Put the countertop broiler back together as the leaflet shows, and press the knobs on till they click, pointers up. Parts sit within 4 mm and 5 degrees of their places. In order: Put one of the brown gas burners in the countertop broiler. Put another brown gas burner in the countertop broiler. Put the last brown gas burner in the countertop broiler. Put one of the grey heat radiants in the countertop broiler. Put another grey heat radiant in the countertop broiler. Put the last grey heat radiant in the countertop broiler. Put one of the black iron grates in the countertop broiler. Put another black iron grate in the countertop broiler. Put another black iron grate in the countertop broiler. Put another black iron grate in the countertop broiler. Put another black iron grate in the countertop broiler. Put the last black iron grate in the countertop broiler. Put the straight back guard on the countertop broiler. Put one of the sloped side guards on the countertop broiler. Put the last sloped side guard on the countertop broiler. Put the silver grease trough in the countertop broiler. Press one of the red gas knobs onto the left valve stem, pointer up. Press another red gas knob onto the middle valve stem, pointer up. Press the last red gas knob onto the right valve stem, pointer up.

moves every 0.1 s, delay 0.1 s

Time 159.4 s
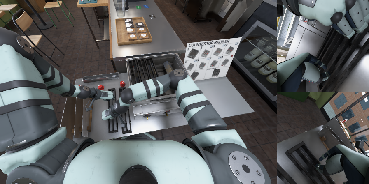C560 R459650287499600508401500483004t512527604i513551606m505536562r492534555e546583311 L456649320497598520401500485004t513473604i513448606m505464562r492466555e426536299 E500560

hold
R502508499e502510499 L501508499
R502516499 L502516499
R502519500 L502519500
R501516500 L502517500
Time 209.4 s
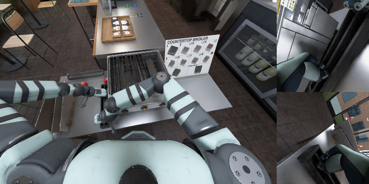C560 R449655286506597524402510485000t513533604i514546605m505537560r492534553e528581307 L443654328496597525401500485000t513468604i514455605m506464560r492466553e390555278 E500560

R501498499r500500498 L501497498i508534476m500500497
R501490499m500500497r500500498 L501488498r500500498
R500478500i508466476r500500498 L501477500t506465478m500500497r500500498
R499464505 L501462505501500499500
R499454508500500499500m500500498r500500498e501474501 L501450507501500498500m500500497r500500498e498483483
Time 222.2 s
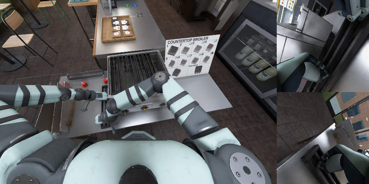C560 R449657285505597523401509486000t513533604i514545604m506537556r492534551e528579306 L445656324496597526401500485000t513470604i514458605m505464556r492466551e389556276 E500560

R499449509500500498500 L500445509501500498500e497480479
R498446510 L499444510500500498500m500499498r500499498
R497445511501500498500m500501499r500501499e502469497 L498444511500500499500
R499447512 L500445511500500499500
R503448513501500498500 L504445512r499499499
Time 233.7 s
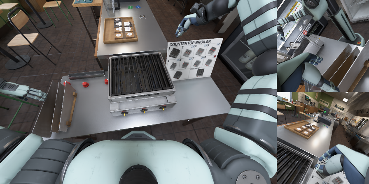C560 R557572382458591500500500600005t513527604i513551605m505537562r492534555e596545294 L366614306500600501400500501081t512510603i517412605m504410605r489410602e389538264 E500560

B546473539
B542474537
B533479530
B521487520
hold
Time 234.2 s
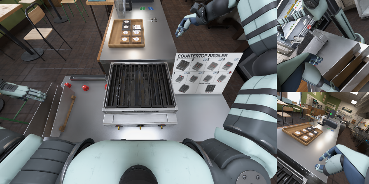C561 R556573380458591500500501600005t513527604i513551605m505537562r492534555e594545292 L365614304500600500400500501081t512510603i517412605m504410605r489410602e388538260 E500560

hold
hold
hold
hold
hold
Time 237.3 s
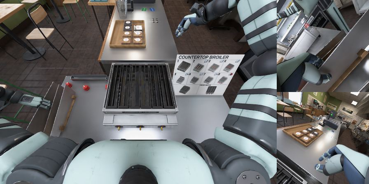C560 R556573381458591500500500600005t513527604i513551605m505537562r492534555e595545295 L358640303501600501400501503022t512478604i518444605m504444605r490443602e383558267 E500560

Lt500498500i500501500m500502500r500501500
L501500499t500495500i500504500m500505500r500505500
Li500504500
Lt500496500i500505500m500505500r500505500
Lt500496500i500505500m500505500r500505500
Lt500496500i500505500m500505500r500505500
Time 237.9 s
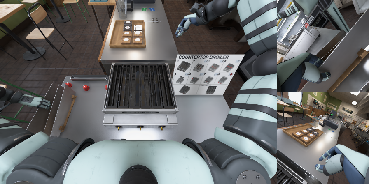C560 R556573381458591500500500600005t513527604i513551605m505537562r492534555e595545295 L358640303501600501400501503011t512473604i518449605m504450605r490449602e383558267 E500560

Lt500496500i500505500m500505500r500505500
Lt500496500i500505500m500505500r500505500
Lt500495500i500505500m500505500r500505500
Lt500495500i500505500m500501500
Lt501492497i499504498m500502498r500505500
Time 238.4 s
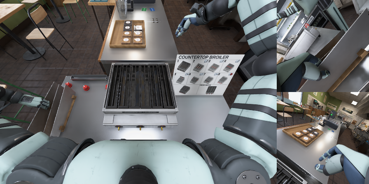C560 R556573381458591500500500600005t513527604i513551605m505537562r492534555e595545295 L358640303501600501400501503000t512469605i518456606m504456606r489456602e383558267 E500560

Lt503477489i499511494m500506496r501504498
L501498499t505466479i498518489m500510494r501506497
L501495499499503499500t506464476i498519489m501511494r501507496
L502490499499507497500i497520489
L502484499498511496500t506465477m503511494
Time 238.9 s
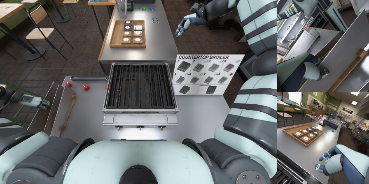C560 R557573381458591500500500600005t513527604i513551605m505537562r492534555e595545295 L358640303502600500400502506000t513466604i518457605m501457605r489457602e383558267 E500560

L502479500498513497500i498521488e503504510
L502468501498512497500t505466478
L502460502498508498500
L503451505499505499500
L505447506t503465478i498523487r501502499
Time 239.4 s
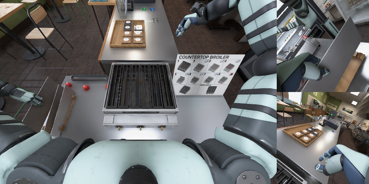C560 R557573381458591500500500600005t513527604i513551605m505537562r492534555e596545295 L358626304507600496403508524000t515465604i517456605m506458604r489461601e386557271 E500560

L509445509500499500500
R502500498 L514448511500496500500
L526459514500492500500
L538471517500488500500
L547481519500485500500
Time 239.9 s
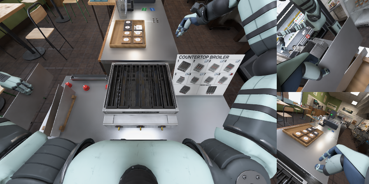C560 R557573381458591500500500600005t513527604i513551605m505537562r492534555e596545295 L366603311507600496402508517000t515465604i518456605m506458604r490461601e390543269 E500560

L550486521500483500500
L551488521500482499500
L550488520500482499500t501466478
L550488520500483500500
L551488521500483500500e493503487
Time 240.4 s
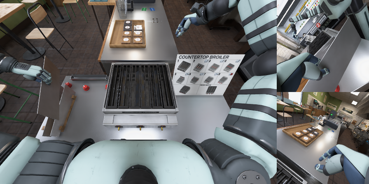C560 R557573381458591500500500600005t513527604i513551605m505537562r492534555e595545295 L391598321508600497401508487000t515465604i518456605m506458605r490461601e392531259 E500560

L550488521501483500500e491508490
L549488520501484500500e493507494
L549488520500484499500e497505500
L548488520500484499500e499503505
L548490521501484500500e503500510
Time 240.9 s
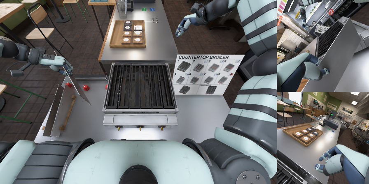C560 R556573381458591500500500600005t513527604i513551605m505537562r492534555e595545295 L419593333508600499411507456000t515465604i518456605m506458605r490461601e389534255 E500560

L548490521501485500500e507496514
L547491521501486499500e511493519
L546491521501486499500
L546492521501486499500
L546493521501487499500
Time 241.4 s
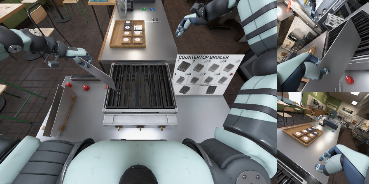C560 R556573381458591500500500600005t513527604i513551605m505537562r492534555e595545295 L443591345507600502425507434000t515465604i518456605m506458605r490461601e395530263 E500560

L546493521501488500500
L545493521500488500500
L544494522501488499500
L543495521501489499500
L542496520501489499500t500466478m498511494r500501500
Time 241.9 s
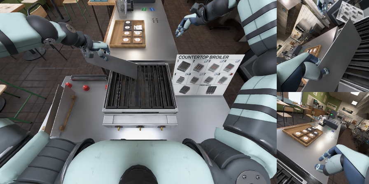C560 R556573381458591500501500600005t513527604i513551605m505537562r492534555e595545294 L465590356507600503441506419000t515465604i518455605m507458605r490461601e410523276 E500560

L543496521500489500500
L541496520500490500500
L541496520501490500500t500466478i498524486m501508495r501503499
L541497520501490499500
L540497520501490499500
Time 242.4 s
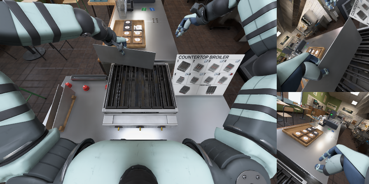C560 R556573381458591500501500600005t513527604i513551605m505537562r492534555e595545294 L485590366506600504456506410000t514465604i518455605m504458605r490460602e428521286 E500560

L540496520500490500500m500510494
L538496519500490500500
L532496515501491500500
L524497511501493500500m502508496
L512496505
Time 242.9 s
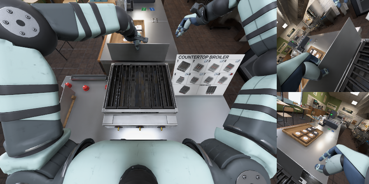C561 R556573381458591500501500600005t513527604i513551605m505537562r492534555e594545294 L505591376505600505472506404000t514465604i517455605m502458605r490460602e451524294 E500560

L503496501
hold
L498496498t499467479m501509495
hold
L500496498500499500500
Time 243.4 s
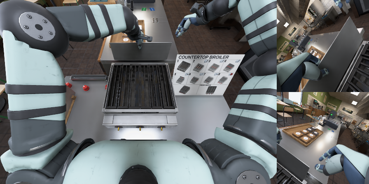C560 R556573381458591500500500600005t513527604i513551605m505537562r492534555e595545294 L507591377505600505474506404000t514465604i517455605m506458605r490460602e456526295 E500560

Lm498511493
hold
hold
Lm500509495
L497496498
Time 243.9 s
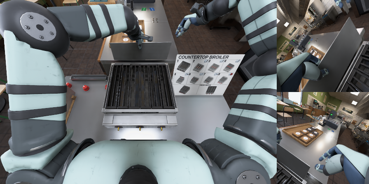C560 R556573381458591500500500600005t513527604i513551605m505537562r492534555e595545294 L508591377505600505474506404000t513465604i517455605m504458605r490460602e456526295 E500560

L496496497
L496496497
Li498524486m499510494
hold
hold
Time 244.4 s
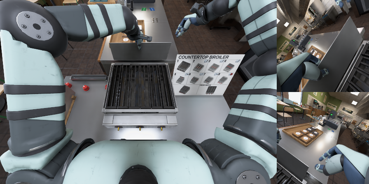C560 R556573381458591500500500600005t513527604i513551605m505537562r492534555e595545294 L507590377505600505474506404000t513465604i518456605m506458605r490460602e455526295 E500560

R492508494t500497500i499503500 Lm498511493
R486516490500501500500t500494500i499507500
R484521490t500494500
R485521493 Lm500509495r500504498
R486521495
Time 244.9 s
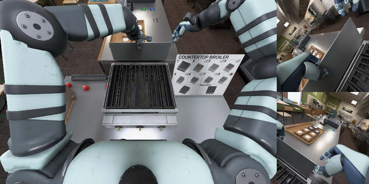C560 R551580378458591500501500600013t512521604i513557605m505537562r492534555e598549294 L507590377505600505474506404000t513465604i518455605m503458605r490460602e455526295 E500560

R488520497
R490519498 Lt499467479m502507496r501505498
R491517498
R493510498
Rm500500501
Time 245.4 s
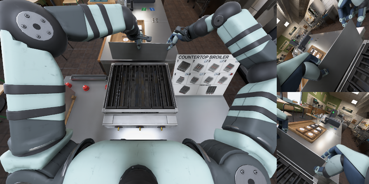C560 R547590378458591500502501600014t512520604i513558605m505537561r492534555e600554294 L506591377504600505475506403000t512465604i518455605m502458605r489461602e455526295 E500560

Rm500500502
Lr502506497
Rt500502500i500498500
Rt500505500i500495500
R496500498m500500501
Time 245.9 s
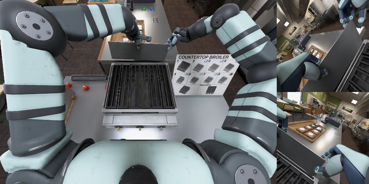C560 R547591378458591500502501600012t512522604i513556605m505536561r492534555e600555294 L506591377504600505475506403000t512465604i518455605m502458605r489461602e455526295 E500560

Rt500504500i500495500
Rt500504500i500495500
Rt500504500i501495500
Rt500504500i501494500
Rt500504500i501495500
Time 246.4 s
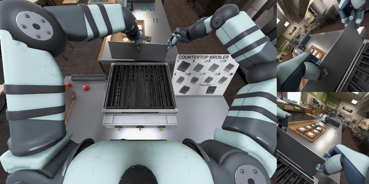C560 R547591378458591500502501600001t513528604i514549606m505536561r492534555e600555294 L506591377504600505475506403000t512465604i518455605m502458605r489461602e455526295 E500560

Rt500504500i500494500
Rt500505500i500495499
Rt500505500i500498500
hold
Rt501513494i503484493m500500501r500500499
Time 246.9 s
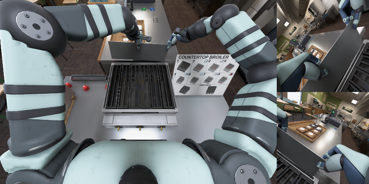C560 R547591378458591500502500600000t513533605i513546606m505536561r492534555e600555294 L506591377504600505475506403000t512465604i518455605m502458605r489461602e455526295 E500560

Rt503526486i506469483m500500498r500500497
Rt506535476i509463472
Rt506535477i509464473m500500497r500500498 L502496497
R496501498r500500498 L503500497501501498500
R497503498501499498500m500500497r500500498 L503503497
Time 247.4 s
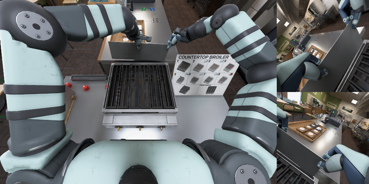C560 R547591378458591500502501600000t512535604i514543605m505536557r492534552e600555295 L506591377505600505475507404000t512465604i518455605m502458605r489461602e455526295 E500560

R498505497502499497500r500500498 L504505497502500497500
R498505497 L504505498502500497500
R498504498501499498500m500500498r500500498 L504505497
R498504498501499498500 L504504498501501498500
L503501498501500498500
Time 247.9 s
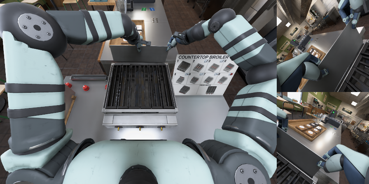C560 R548594378462592502502498600000t512535604i514543605m505537555r492534549e601556294 L507595377508599507475509404000t512465604i518455605m502458605r489461602e453527297 E500560

R497501498m500501499r500501499 L502499498501500498500
L502497497
hold
Ri509464474m500501499r500501499
Lt499467479i498525485m502508496
R496499497 L502496498
R496503497502499500500 L502499497502501499500
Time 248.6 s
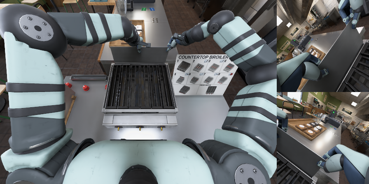C560 R548595378462593502501498600000t513535603i514543605m505538553r492536547e601557294 L507597377509599508475510404000t512465604i517456605m501458605r489461602e453528297 E500560

R496507497503499500500 L502503497503500500500
R497509498 L502506497
R497508498e500509502 L502506497
R497505498 L502503498501501499500
hold
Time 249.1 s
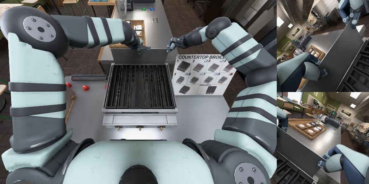C560 R548599378462592505501496600000t512535603i514543606m505538552r492536547e602560294 L507600377509599510476512404000t511466604i517456605m501458605r489461602e453529298 E500560

hold
hold
R496504497 L501501497
R496510498 L501508497500500499500
R495514498500499499500 L501511497m503509495r501505497
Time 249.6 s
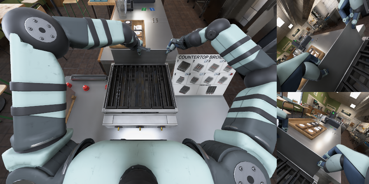C560 R548601378462592505501496600000t512535603i514544606m505538552r492536547e603561294 L507603377509599511476513404000t511466604i517456605m501458605r489461602e453530299 E500560

R496511499 L501509497
R496506498 L501504497
Lm501508496
hold
hold
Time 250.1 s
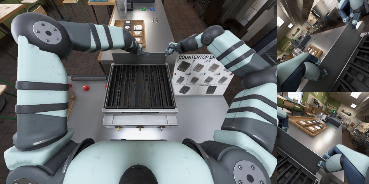C561 R547605378463593504501496600000t512535603i514543606m505538552r492536547e603563294 L507607377509599510476512404000t511466604i517456605m503458605r489461602e453532300 E500560

Rt505526486i507470482 L502499497t500474486i499520489m501506496r502504498
R497499499t501510497i502489496 Lt499491496i500507497m500502499r501501499
Rt500499500i500501500 L502499497500500499500t500501500i500499500m500499500r499500500
Lr499499500
Ri500501500 Li500499500m500499500r500499500
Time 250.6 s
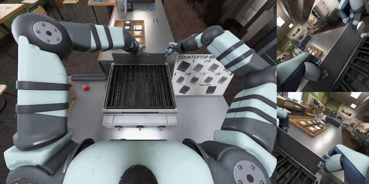C560 R547605378463593505501495600000t512533604i514545606m505538552r492536547e603563294 L507607377510599511476513404000t511468604i517454606m504457606r488460602e453532300 E500560

Rt501500500 Lt500500499m500499500r500499500
Rt501498499i500502499 Lt500502500i500498500m500497500r500497500
Rt501494500i499508499m500499502r500499502 Lt501506500i500494499m500491500r500492500
Rt501489500i499512499m500500504r500499504 Lt501509501i500489499m500489500r500489500
Rm500500505r500498505 Li500491500m500491500r501488500
Rt500495500i500505500m500499507r500499505 Li500496500r501491500
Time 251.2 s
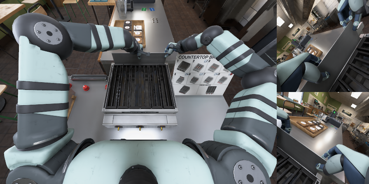C560 R547605378463593504500495600005t513527604i513552605m505538554r492535549e603563294 L508607377510599510476513404013t512473604i517447605m503448606r488452602e453532300 E500560

Ri500501501m500499507r500500504
Rm500500506r500500503 L499500500
R498502498m500500505
Rm500500505 L499500500
Rm500500505
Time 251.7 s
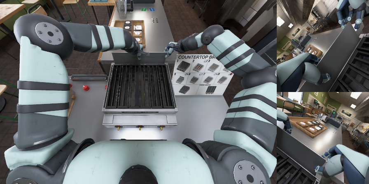C560 R547605379463593505501495600012t513522604i513557606m505537561r492534555e603562295 L508607377510599510476513404021t512477605i517443605m503443606r489443602e453532301 E500560

hold
Rm499501504
R497498498 L498494499
R497488498 L498483499
R498475497500498500500m500500502 L495472497500501500500
R503464493501495499500 L489464492500503500500
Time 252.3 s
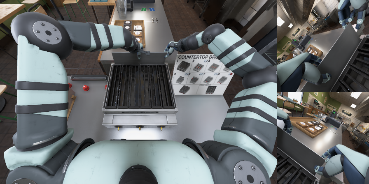C560 R547603378463593504500495600013t513522604i513557606m505537566r492534555e602561294 L507605377510599510476513404022t512477605i517443605m503443606r489443602e452531300 E500560

R509466486502491497500m500500498 L477467485500506501500
R515478480503487496500m500500498e512496488 L463481478500510501500
R518490477504484496500 L455494474500512501500
R519495476504483495500m500500498 L452498472500513501500e446496481
R520494476504483495500 L451497472500513502500e447499478
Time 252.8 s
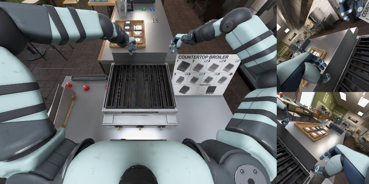C560 R554590370467594502479491597012t513522604i513557606m505537564r492534555e610557287 L491593368510599509461512409022t512477605i517443605m503443606r489443602e431521289 E500560

R519494476503483495500 L452497471499513502500
R519494475503483495500 L452497471499513501500
R520495475504483495500 L452499472499513501500
R520496476504483495500 L452501472500513502500
R520496476503482495500 L452503471500513502500
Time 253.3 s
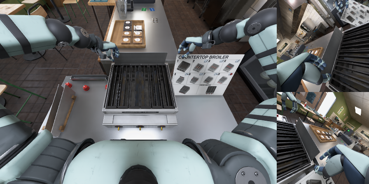C560 R564587359475597499452488587012t513522604i513557606m505537563r492534555e616557279 L469591355509599507442511419022t512477605i517443605m503443606r489443602e411523277 E500560

R519497476503482496500 L454505471499513502500
R519498475504483496500 L453509471499513502500
R518499475504483495500 L455512471499513502500
R518500474503483495500e504493488 L456514472500513501500e476520475
R519501474503483495500e504490486 L455516472500513502500e477524476
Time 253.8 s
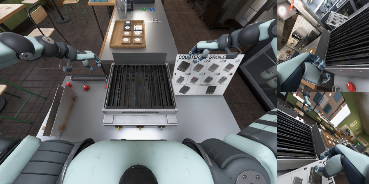C560 R576586345484599500424488563012t513522604i513557606m505537563r492534555e621556270 L442596339508600505423509437022t512477605i517443605m503443606r489443602e390532258 E500560

R518502474503483495500e504490486 L456516472499512502500e472541481
R518503474504482495500e503491487 L456517471499512502500e470556485
R517503474504483495500e502491488 L456517471499513502500e477556490
R517503474504483495500e501490488 L455517471499513502500e486544493
R518504474503483495500e500489489 L456516470499513502500e492531495
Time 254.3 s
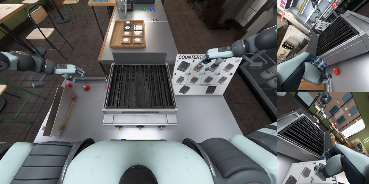C560 R585587333492600502408491539012t513522604i513557606m505537563r492534555e623552263 L421603327507600504411508454022t512477605i517443605m503443606r489443602e379553250 E500560

R519504474503483495500e499489490 L456516470499513503500e495521499
R519504474503483495500e499487490 L456517470499513503500e499509500
R517504477503484496500e498485490 L456520473499513503500e502492501
R513503481503487496500e497485491 L458524476500513503500e504479505
R509502486502491497500e496488493 L461530482500513503500e508467511
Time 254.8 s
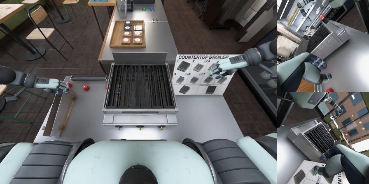C560 R595590320498600508400498507012t513522604i513557606m505537563r492534555e623546256 L396615312504600502402505479022t512477605i517443605m503443606r489443602e377561249 E500560

R505501493e497492497 L467535489500512503500e512463519
R503500497500498499500e498495500 L473536493500511503500e513471525
Re499496501 L479533495500510503500e511486525
R500500499 L485526497500508502500e506498521
L492515498e503502512
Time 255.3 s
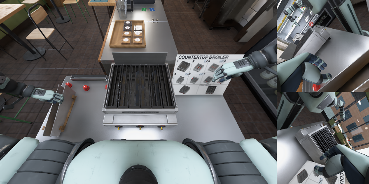C560 R597590317501600509400500500012t513522604i513557606m505537563r492534555e622543254 L381632307501600501400501499022t512477605i517443605m503443606r489443602e382550260 E500560

L497506499e502501506
hold
hold
hold
hold
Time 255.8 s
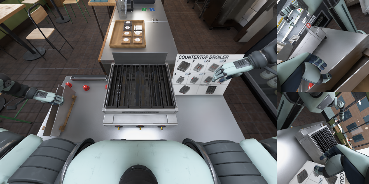C560 R597590317501600509400501500012t513522604i513557606m505537563r492534555e622543254 L379635307501600501400501501022t512477605i517443605m503443606r489443602e383550261 E500560

hold
hold
R500500498 L502499499
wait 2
R500500499 L502505499500502500500
L503512499
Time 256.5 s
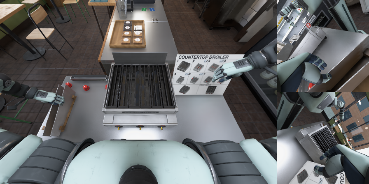C560 R597590317501600509400501500012t513522604i513557606m505537563r492534555e622543254 L380635308501600501400501501022t512477605i517443605m503443606r489443602e382550261 E500560

L503516498e500503504
L501516498501501500500e501501504
L500514498
L500512499
L501507499
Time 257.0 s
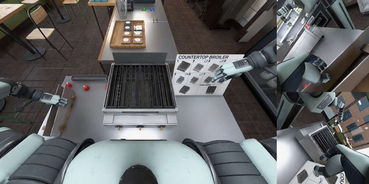C560 R597590317501600509400501500012t513522604i513557606m505537563r492534555e622543254 L381643307501600501400501504022t512477605i517443605m503443606r489443602e382553264 E500560

hold
hold
L500499499
hold
Lt500497500m500502500r500502500
L500500499t500494500i500504501m500506500r500505500
